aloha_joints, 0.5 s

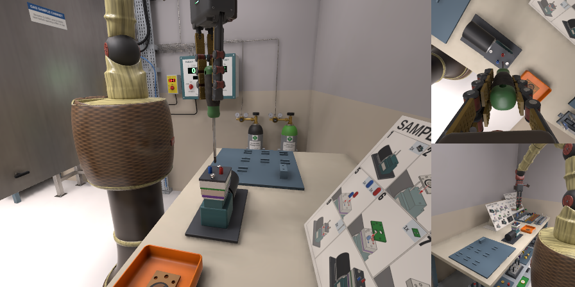R joints 51 15 27 84 0 53 -78, 407 -466 321, -1 0 -100, 45 -89 -1, 30. Torso joints 412. Camera 426 -908 336, -4 96 -28, 100 3 -3
[0.892, 0.263, 0.479, 1.471, -0.003, 0.933, -1.360, 0.23, 0.412]

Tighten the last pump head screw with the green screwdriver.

[0.908, 0.286, 0.476, 1.449, -0.002, 0.934, -2.419, 0.00, 0.412]
